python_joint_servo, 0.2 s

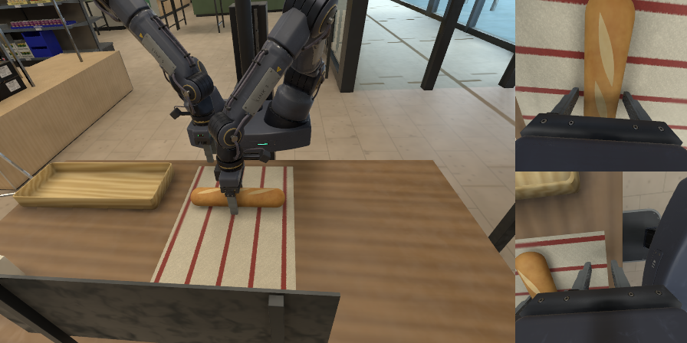R joints -7 28 23 134 -47 40 -20, 289 -95 910, 0 0 -100, -100 0 0, 36. L joints -18 52 10 98 -38 46 -34, 442 6 866, 0 -1 -100, 100 1 0, 82. Torso joints 533. Base. Camera 966 153 1392, -77 -12 -63, -10 99 -7
right.servo_j([-0.129, 0.493, 0.397, 2.335, -0.815, 0.706, -0.349])
right.gripper.move(0.036)
left.servo_j([-0.318, 0.915, 0.181, 1.709, -0.657, 0.799, -0.594])
left.gripper.move(0.082)
torso.move(0.533)
base.move(0.000, 0.000, 0.000)

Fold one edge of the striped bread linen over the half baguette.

right.servo_j([-0.129, 0.494, 0.395, 2.337, -0.818, 0.704, -0.347])
left.servo_j([-0.317, 0.891, 0.191, 1.708, -0.645, 0.824, -0.604])
